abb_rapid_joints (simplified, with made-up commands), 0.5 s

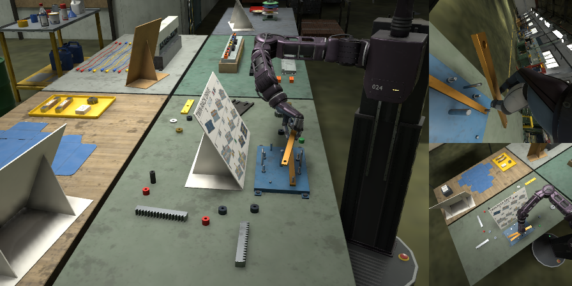R joints 103 72 -115 106 133 -47 -97, 455 -215 137, 38 16 -91, -19 98 9, 6, tips 13 25 104, 14 51 105, 5 38 53, -8 36 47, -18 35 42. Torso joints 710. Base. Camera 1594 204 739, -75 -48 -46, -53 85 -2
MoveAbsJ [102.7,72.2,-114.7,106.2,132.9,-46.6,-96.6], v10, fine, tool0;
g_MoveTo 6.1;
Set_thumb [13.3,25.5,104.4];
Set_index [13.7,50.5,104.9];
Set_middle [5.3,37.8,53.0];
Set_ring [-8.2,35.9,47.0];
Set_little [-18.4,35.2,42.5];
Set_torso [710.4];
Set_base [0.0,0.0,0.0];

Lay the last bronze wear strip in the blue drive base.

MoveAbsJ [91.7,68.2,-113.1,81.9,145.6,-64.9,-129.6], v200, fine, tool0;
g_MoveTo 0.0;
Set_thumb [17.4,56.4,89.7];
Set_index [19.0,21.5,88.9];
Set_middle [5.3,37.8,52.9];
Set_ring [-8.2,36.0,46.9];
Set_little [-18.1,35.3,42.4];
